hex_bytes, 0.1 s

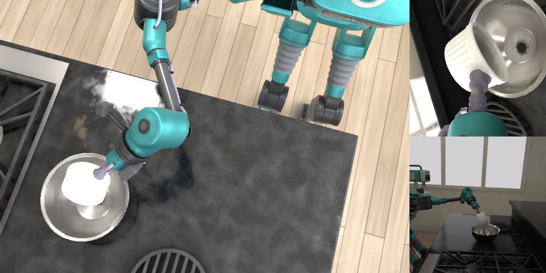R -209 887 178, -70 63 -34, 32 69 65, 0. Camera 1060, 0 96 28, 100 0 0

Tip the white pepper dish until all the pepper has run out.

8058018047F780156EFFF
